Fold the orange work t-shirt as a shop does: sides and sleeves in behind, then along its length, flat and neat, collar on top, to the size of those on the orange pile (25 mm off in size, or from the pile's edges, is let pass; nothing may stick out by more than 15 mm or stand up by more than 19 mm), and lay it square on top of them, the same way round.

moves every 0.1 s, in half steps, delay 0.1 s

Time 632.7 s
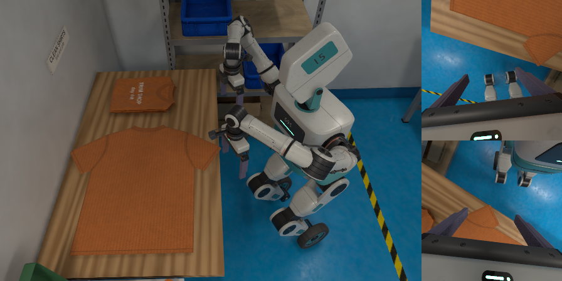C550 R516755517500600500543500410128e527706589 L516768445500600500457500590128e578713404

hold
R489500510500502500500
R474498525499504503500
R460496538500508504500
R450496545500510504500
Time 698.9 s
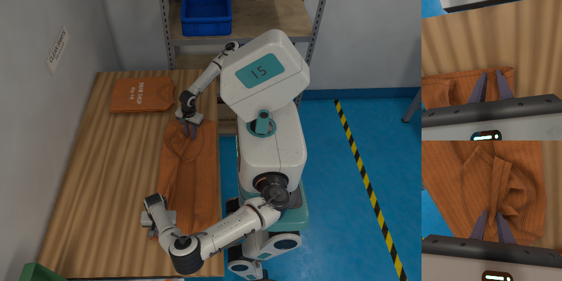C550 R468825529499600500410499544026e520730575 L445826397500600500400500499026e477725338

R517500494500498496500 L513500500
R520500495500498496500 L515500500
R523500494500498496500 L518500501
R527502492500496496500 L520500500
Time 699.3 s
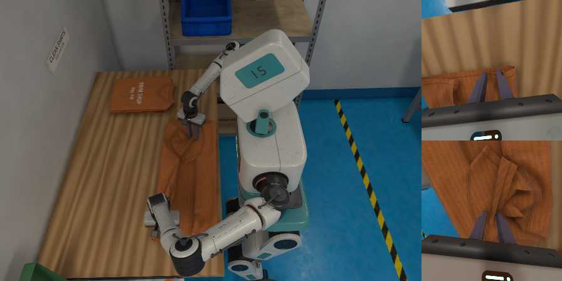C550 R472825528502600500410502543026e521730576 L448826397500600500400500499026e478725337

R527502492 L522500499
R530500493501498497500 L522500501
R532500494500498496500 L522500501
R533502491500496496500 L524502500
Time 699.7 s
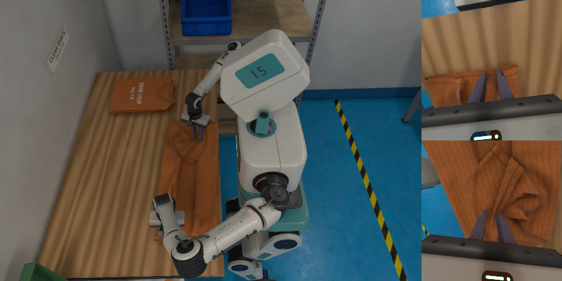C550 R478825526504600500409504541027e523731576 L453826397500600500400500499026e479725336

R532502492500496496500 L523502498
R530502493498498496497 L522500499e503492497
R528502494498498496509 L520500500
R524502495500498496500 L518500501
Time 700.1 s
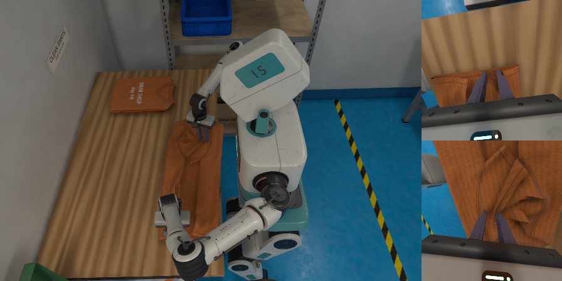C550 R485825524507600500408506539027e526731577 L457826397500600500400500499026e480724334

R522500494500498496500 L518502501
R518500496500496496500 L515502500
R514500498500496496500 L513500499
R510494498 L509494500
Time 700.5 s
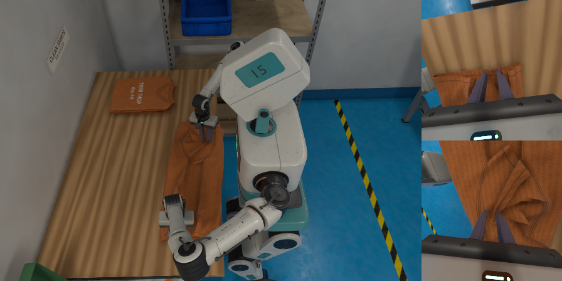C550 R489825523509600500407509537026e527731577 L461826397500600500400500499026e481724333

R505486497 L507486501
R504476498 L506474499
R502466499 L504466500
R500458500 L504462500
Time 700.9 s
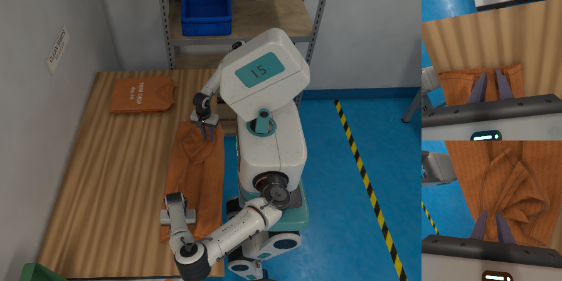C550 R490821523510599500407509536026e529731577 L463822396500600500400500498026e482722332

R500460500 L504462500
R500476500 L503476501
hold
R500500500
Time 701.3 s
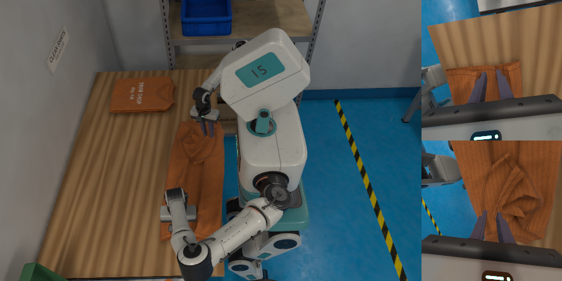C550 R490814523510599500407509536026e532730578 L463816397500600500400500499026e484719331

hold
hold
R476498496500516500518 L491500504500500500505
R453498493501532502534 L484500508500500500509
R446498492502538504500 L480502509
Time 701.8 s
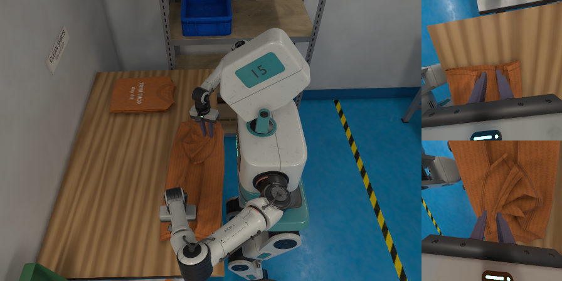C550 R488814522510599500409509541026e530730578 L463816397500600500400500499026e483719331

R449496490502538504540 L483500510501500502507
R452496491502536504540 L485500509
R453498493502536504540 L484500508500500500500
R455500492502538504540e468490488 L485502509
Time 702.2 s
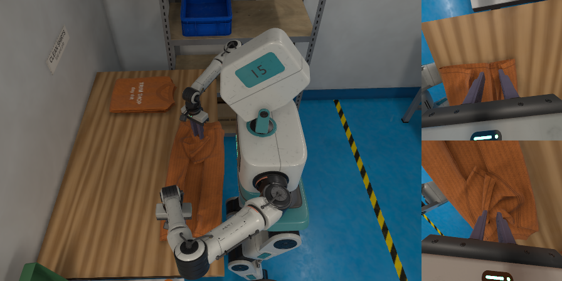C550 R477813521508600499424507565026e521729576 L459816399500600500400500499038e482719333

R457500493502538504540e471490489 L485502509500500500504
R460498494502536504540e473492490 L485500507e494494511
R462498494502536504540 L485500507
R464498493502536504540 L488500508
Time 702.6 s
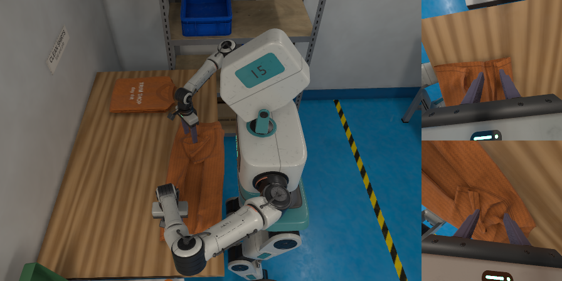C550 R467813519505600498446504584066e514727573 L455816401500600500400500499042e480719336

R466500494502536504537 L487502506
R467500495502536504500 L487502506
R469500495502536504514 L489502505500500500503
R471500494502536504500 L489502505
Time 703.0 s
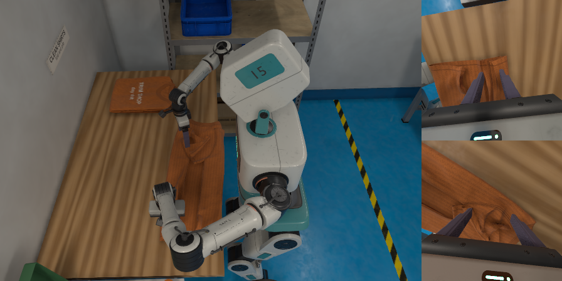C550 R458813518502600499476502597106e507726570 L452816403500600500400500499042e478719339

R473500495502536504517 L491504504
R476506496502528504500 L491508504
R479516497501518502503 L491512504
R480528496500514500500 L493520503
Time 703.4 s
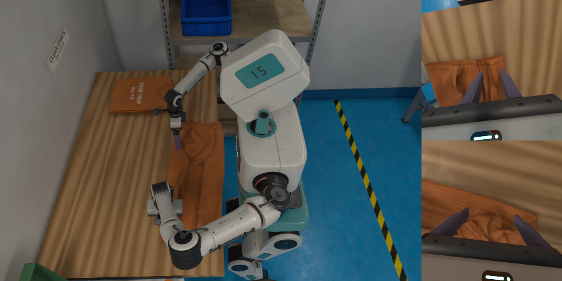C550 R453814517500600500499500600127e503727568 L450818404500600500400500499045e477721340

R482536495500514500500 L493526503500500500495
R485542496500514500500 L493530503
R486542498500514500500e482510489 L493530503
R493526499e490502493 L496518502
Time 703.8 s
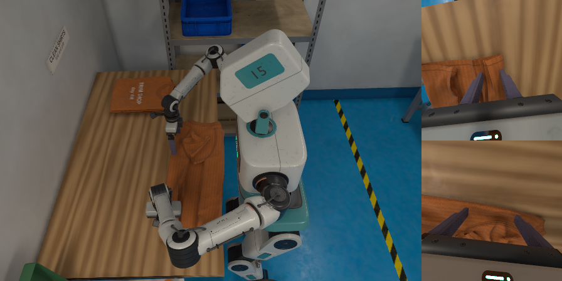C550 R449821516500600500509500600127e500729566 L449823404500600500400500499045e475723342

L500506500
hold
hold
hold
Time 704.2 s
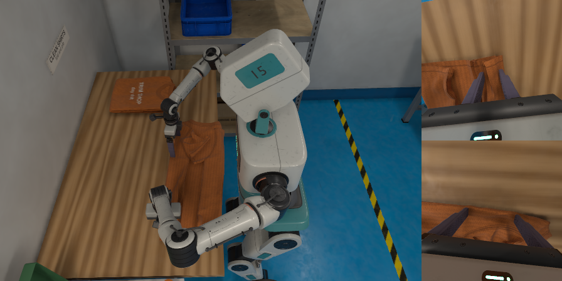C550 R448824516500600500512500599127e498729565 L448825405500600500400500499040e475725343

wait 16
R499502498
R500506500 L500504500
R500508500 L500506500
R500508500 L500508500
R500508500 L500508500
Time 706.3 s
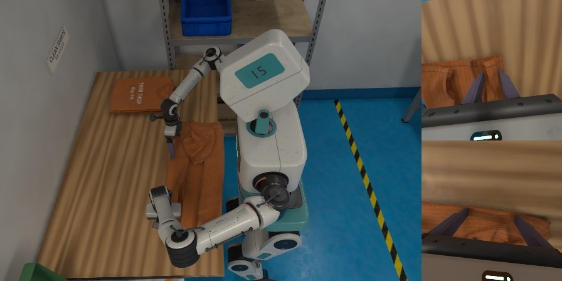C550 R448826516500600500512500599126e498730565 L448826405500600500400500499040e475725343

R500508500
R498508501 L497504499
R489508501 L491504500
R478506501500498500500 L485504500
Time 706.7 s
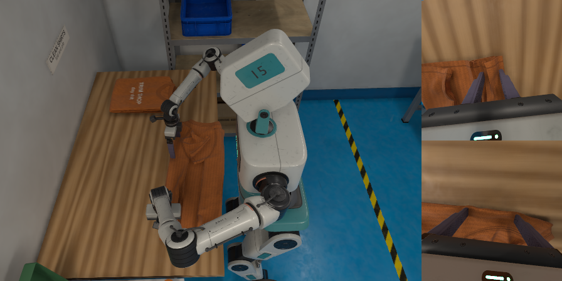C550 R448827516500600500512500599127e498730565 L448827405500600500400500499040e475725343

R472504502 L480506500
R468506502501496502500 L478504499
R465506501501496502500 L475504498
R463506502500496500500 L472504497
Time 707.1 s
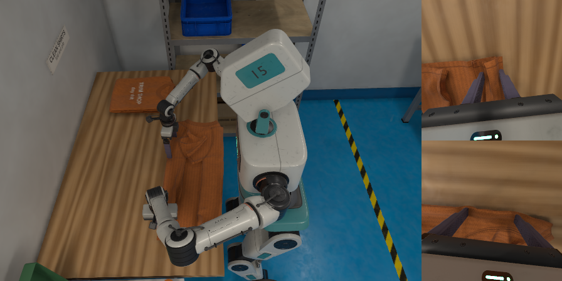C550 R443827516500600500510500599126e495730562 L444827405500600500400500499041e474726344

R461508502500496500500 L471504498
R463508502500496500500 L471506500
R466508503501496502500 L474506501
R468508502501496502500 L478506499
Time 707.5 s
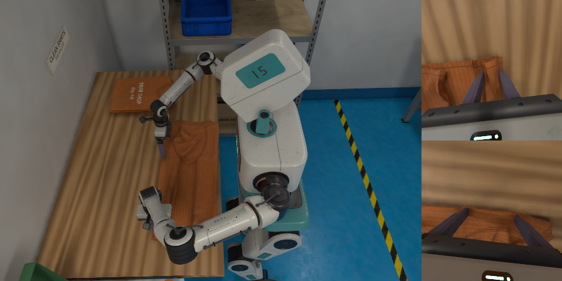C550 R435827516500600500507500600126e490731559 L439827405501600500400501499041e473727346

R472508502500496500500 L479506499
R478508501 L484506499499500503506
L495506498
L502508499501500502512
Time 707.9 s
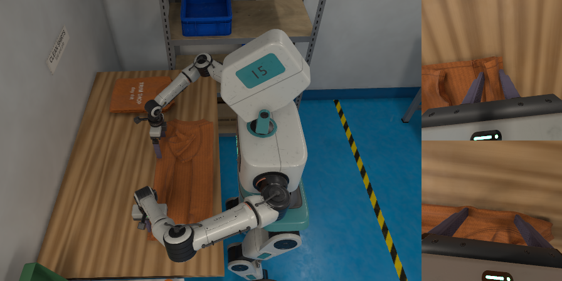C550 R430827517500600500505500600126e487732556 L435827405500600500400500499041e472728348

L504508498
L508508498498500501506
L511508499
L511510499499500498506
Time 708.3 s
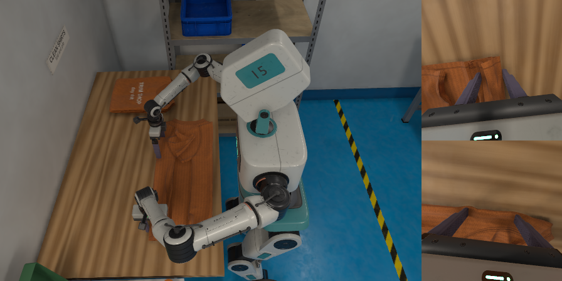C550 R429827516500600500505500600127e487732556 L435827405499600500400499498058e472728347

R498510501 L508510498
L510510498500500500506
R498508501 L510510498
L510510498498500501506
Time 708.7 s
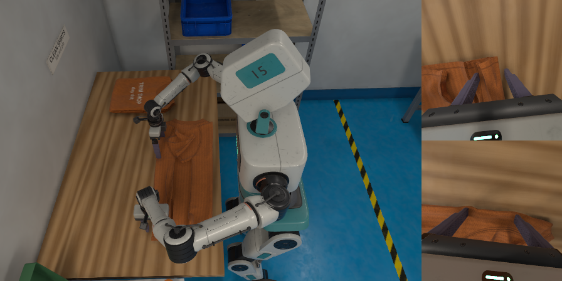C550 R429827516500600500505500600127e487732556 L436827405500600501400500498069e473728347

L511510499
L511510499499502498507
L510510498
L510510498
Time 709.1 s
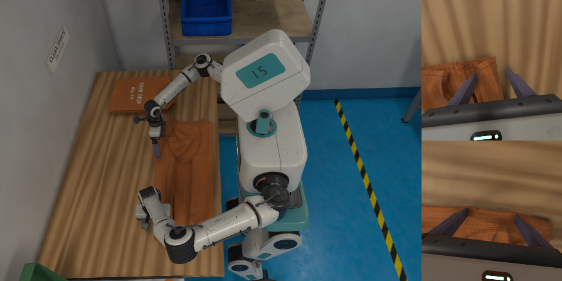C550 R429827516500600500505500600127e487732556 L438827405500600500400500499081e473728346

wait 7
L504508498
hold
hold
L501508497
L495508498
